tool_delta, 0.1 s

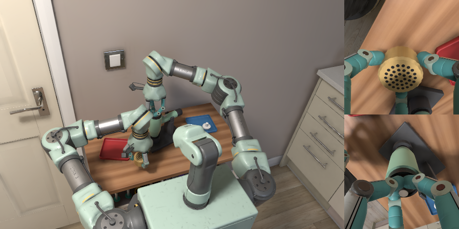R -28 816 947, 0 100 -1, 62 0 78, 0, tips 0 -3 143, 5 6 145, -10 -7 145. L -73 925 785, -1 100 7, -100 -2 6, 48, tips 0 31 146, 28 -17 146, -28 -16 146. Base. Camera 1821, 4 66 75, 100 -6 0

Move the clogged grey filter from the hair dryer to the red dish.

R500501500t500500501i496495497m511506497 L499494533502508516485t501479491i474516487m524513489
